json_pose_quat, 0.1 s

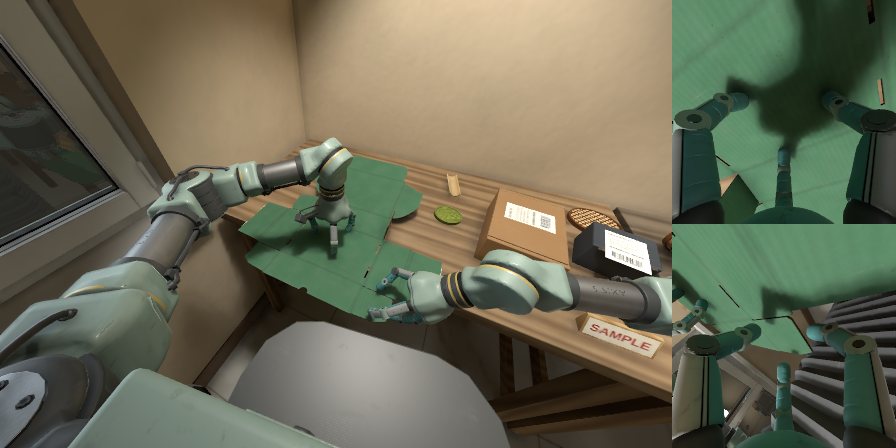R 352 -12 21, 2 67 -74, -93 -26 -25, 59, tips 0 -38 146, 32 19 147, -32 18 147. L 518 156 17, 0 -1 -100, 16 99 -1, 91, tips 0 56 147, 46 -26 146, -46 -26 146. Base. Camera 103 23 493, 68 20 -70, 29 -96 0
{"right": {"position": [0.352, -0.012, 0.021], "rotation": [0.302, -0.767, 0.530, 0.198], "gripper": 0.059, "thumb": [0.000, -0.038, 0.146], "index": [0.032, 0.019, 0.147], "middle": [-0.032, 0.018, 0.147]}, "left": {"position": [0.518, 0.156, 0.017], "rotation": [0.000, -0.083, -0.997, 0.003], "gripper": 0.091, "thumb": [0.000, 0.056, 0.147], "index": [0.046, -0.026, 0.146], "middle": [-0.046, -0.026, 0.146]}, "base": [0.000, 0.000, 0.000]}

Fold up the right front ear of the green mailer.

{"right": {"position": [0.355, 0.008, 0.030], "rotation": [0.297, -0.767, 0.530, 0.208], "index": [0.033, 0.020, 0.147]}, "left": {"position": [0.517, 0.156, 0.011], "rotation": [0.000, -0.083, -0.997, -0.001], "gripper": 0.100, "index": [0.053, -0.030, 0.147], "middle": [-0.050, -0.029, 0.146]}}
